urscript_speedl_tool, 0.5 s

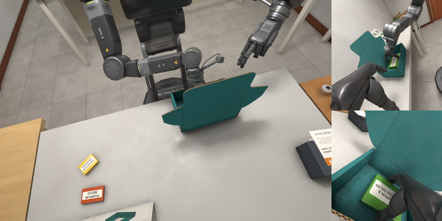R 79 645 357, 0 100 0, 24 0 -97, 88, tips 15 -4 125, 24 99 126, 6 98 125, -10 43 56, -22 42 50. L 263 520 503, -12 98 -14, 67 19 72, 96, tips 15 13 123, 23 -102 126, 6 -106 126, -10 -40 66, -21 -39 60. Base. Camera 1467, -11 87 48, 99 12 0

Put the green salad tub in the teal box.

speedl(in_tool([-0.001, 0.000, 0.001, 0.00, 0.00, 0.00]), a=5) # right
rq_move(5) # right
set_thumb([-0.001, -0.023, -0.003]) # right
set_index([0.000, 0.014, -0.002]) # right
set_middle([0.000, 0.020, -0.001]) # right
set_ring([0.000, 0.000, 0.000]) # right
set_little([0.000, 0.000, 0.000]) # right
speedl(in_tool([0.000, 0.000, 0.000, 0.00, 0.00, 0.00]), a=5) # left
rq_move(0) # left
set_thumb([0.000, 0.000, 0.000]) # left
set_index([0.000, 0.000, 0.000]) # left
set_middle([0.000, 0.000, 0.000]) # left
set_ring([0.000, 0.000, 0.000]) # left
set_little([0.000, 0.000, 0.000]) # left
set_base([0.000, 0.000, 0.000])
